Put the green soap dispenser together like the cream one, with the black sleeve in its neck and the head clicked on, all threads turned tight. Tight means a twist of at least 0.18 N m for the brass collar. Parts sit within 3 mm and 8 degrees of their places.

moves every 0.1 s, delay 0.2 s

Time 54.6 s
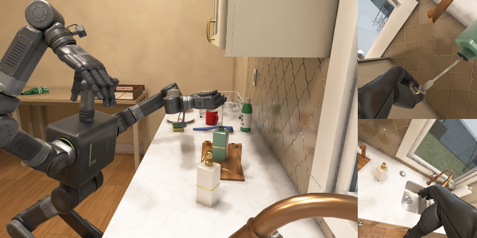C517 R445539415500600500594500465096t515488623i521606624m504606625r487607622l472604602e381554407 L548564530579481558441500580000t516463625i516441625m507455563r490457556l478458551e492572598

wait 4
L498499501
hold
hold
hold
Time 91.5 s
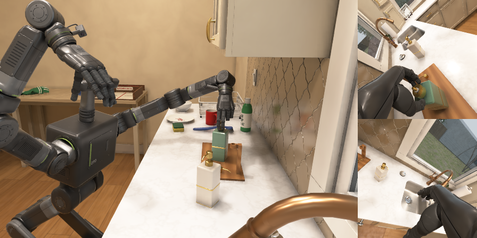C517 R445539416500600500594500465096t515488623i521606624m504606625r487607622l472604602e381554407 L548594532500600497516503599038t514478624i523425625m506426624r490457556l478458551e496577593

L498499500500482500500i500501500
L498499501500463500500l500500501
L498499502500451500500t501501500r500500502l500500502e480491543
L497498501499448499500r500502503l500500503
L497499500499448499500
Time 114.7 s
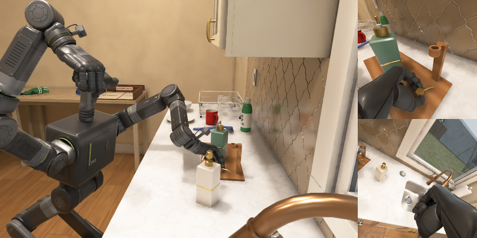C517 R445539415500600500594500465000t521544581i517548625m506543574r490541566l478539560e381554407 L544631499547584472444503417016t515470624i524439626m506439625r490460564l479461558e493569565

Lr500500497
Lr500500497l500500498
Lr500500497l500500498
hold
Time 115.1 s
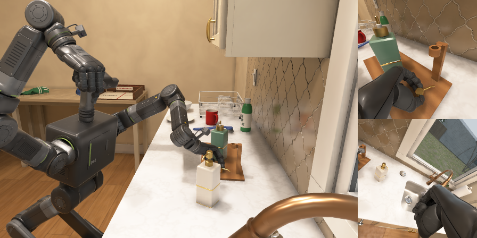C517 R445539415500600500594500465000t521544581i517548625m506543574r490541566l478539560e381554407 L544631499547584472444503417015t515469624i524440625m506439625r490460561l479460555e493569565

R504501507500500499500 L500497501r500499497l500499498
R513504516500499498500 L500493501
R525508527501498497500 L500484501500503500500
R535512537501498495500 L500475502500508500500t502483494r499499499l500499499
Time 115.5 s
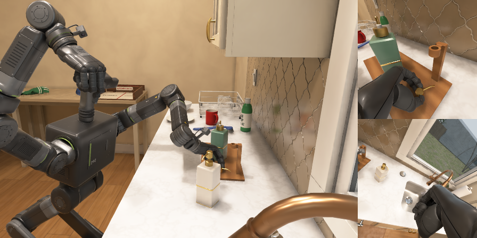C517 R447540418501600500594499465000t521544581i517548625m506543574r490541566l478539560e382554407 L544630499547584472444503417015t515469624i524440625m506439625r491459557l479460552e493568565

R540515544501498494500e516498503 L500467503500512501500
R541516546502497494500 L500463503500515501500e492484523
R542516546502497494500e528499505 L500460503501516501500r500499499l500499499e491484524
R543516546502497494500 L500460502501517500500e491487524
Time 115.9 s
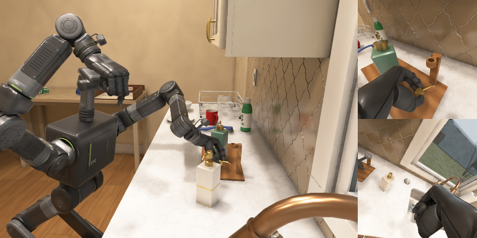C517 R463545433508600502595493469000t521544581i517548625m506543574r490541566l478539560e389553408 L544619499541584466433503426014t515469624i524440625m506439625r490458557l478459552e491563572

R543516545502497494500 L501461502501517500500
R542515545502497494500 L501460502500517500500
R541515545502496494500 L501459503500516501500
R542516546502496494500 L500459502500516501500
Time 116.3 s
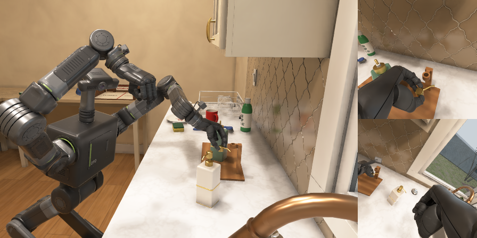C517 R481552451516599505595486472000t521544581i517548625m506543574r490541566l478539560e401552412 L544603499532585458417504444014t515469624i524440625m506439625r490458556l478458551e488559582

R542516545502497493500 L501462504501517500500e494496517
R542516544502497493500 L501467508501518500500
R542516544503497494500e532498522 L503471519501522500500
R542516545503496494500e532499525 L505478532501528500500
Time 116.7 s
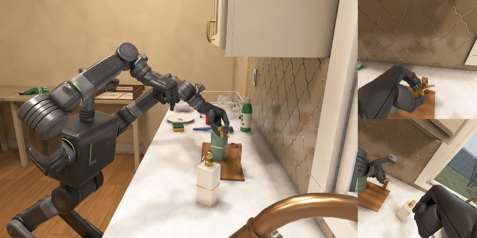C517 R500560472524597509595478477000t521544581i517548625m506543574r490541566l478539560e414551419 L544587501518586452405503469014t515469624i524440625m506439625r490458556l478458551e486558590

R542516546502496494500 L507483544502534500500
R543517545502497494500 L508488552502538500500
R543516544502497494500 L508490553502538499500
R542516543503496493500 L507493550502536498500
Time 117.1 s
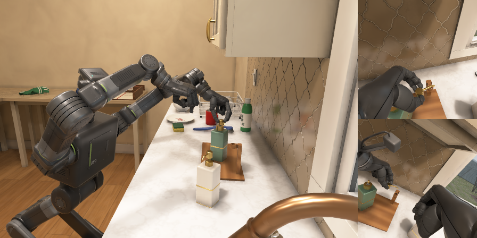C517 R516566488530595513594473481000t521544581i517548625m506543574r490541566l478539560e428551430 L546581516498587451400503509014t515469624i524440625m506439625r490458556l478458551e486567607

R540516542503496493500 L504499537502529498500e502517512
R539515540503497494500 L502508521501517499500
R534513535502497495500 L499511507501508499500
R527510528502497495500 L498507501
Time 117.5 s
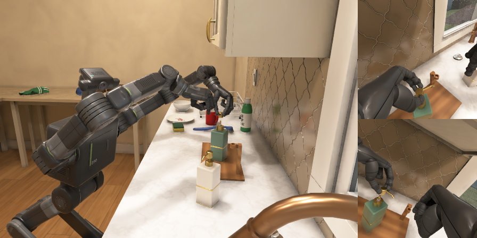C517 R534573506536592518593466484000t521544581i517548625m506543574r490541566l478539560e441555444 L548581532481588456411504546014t515469624i524440625m506439625r490458556l478458551e486576614

R517505517
L498498499
hold
hold
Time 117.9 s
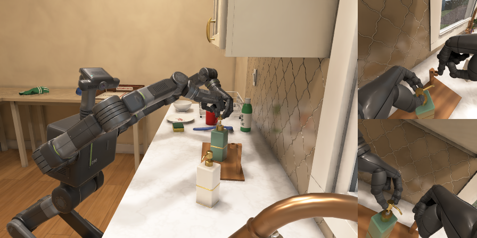C517 R542576515539590520592463486000t521544581i517548625m506543574r490541566l478539560e446559452 L548583533480588457413504548014t515469624i524440625m506439625r490458556l478458551e486577615

hold
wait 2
R498498499 L498499499
R497497499 L497499498
hold
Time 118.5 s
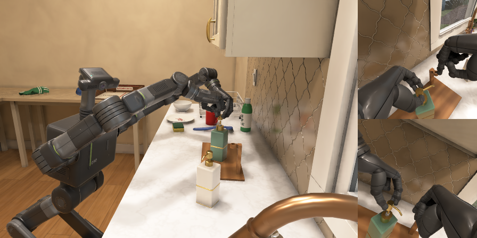C517 R542576514539590520592463486000t521544581i517548625m506543574r490541566l478539560e446559452 L548583533480588457412504548014t515469624i524440625m506439625r490458556l478458551e486577615

hold
hold
L500500498498505500500
L500500497496510499500
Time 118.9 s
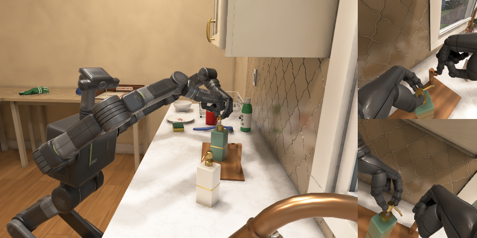C517 R542575514539590520592463486000t521544581i517548625m506543574r490541566l478539560e446559451 L548583533480588457412504548014t515469624i524440625m506439625r490458556l478458551e486577615

L500500498496509499500t501484495i498509497m500509496r500499500
L499499499
hold
hold
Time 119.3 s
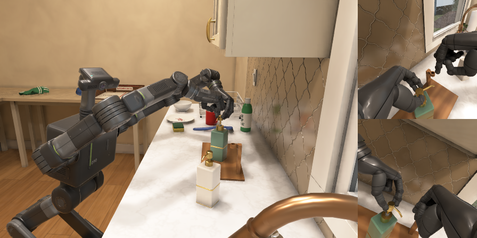C517 R542576514539590520592463486000t521544581i517548625m506543574r490541566l478539560e446559451 L548584532477586455418507556014t515469624i524440625m506439625r490457556l478458551e488579614

hold
hold
L498499499
hold
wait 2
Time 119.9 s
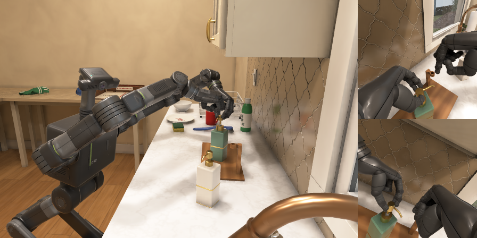C517 R542575514539590520592463486000t521544581i517548625m506543574r490541566l478539560e446559451 L548584532477586455418507556014t515469624i524440625m506439625r490457556l478458551e488579615

L499499499501500500500t501480493i498511496m500510495
L499500499
L499501499501500500500
L499502499t501479493
L498503500
L498503500
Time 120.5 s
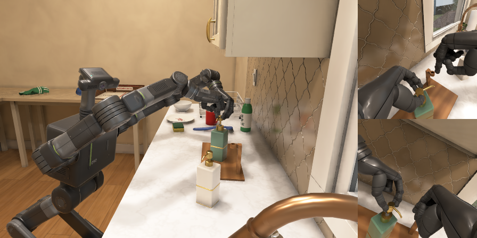C517 R542575514539590520592463486000t521544581i517548625m506543574r490541566l478539560e446559451 L548584532477587456418506556014t515469624i524440625m506439625r490457556l478458551e488579614

L498504499
L499505499
hold
hold
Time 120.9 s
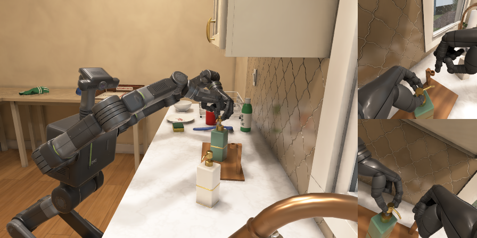C517 R542575514539590520592463486000t521544581i517548625m506543574r490541566l478539560e446559451 L548585532477587456418507556014t515469624i524440625m506439625r490457556l478458551e488580615

hold
R503500512
R507501526
R510502538
